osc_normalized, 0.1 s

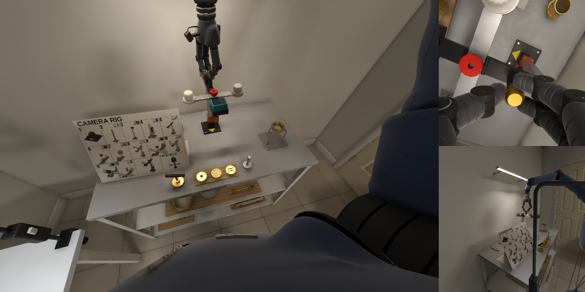R 739 -115 374, 3 -1 -100, 92 38 3, 8, tips 0 -17 175, 15 11 177, -15 17 177. Base. Camera 130 -21 662, 61 -13 -78, -22 -98 0

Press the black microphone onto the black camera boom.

[-0.003, 0.002, -0.018, 0.000, 0.000, 0.000, 1.00, 0.000, 0.000, 0.000, 0.000, 0.000, 0.000, 0.000, 0.000, 0.000, 0.000, 0.000, 0.000]
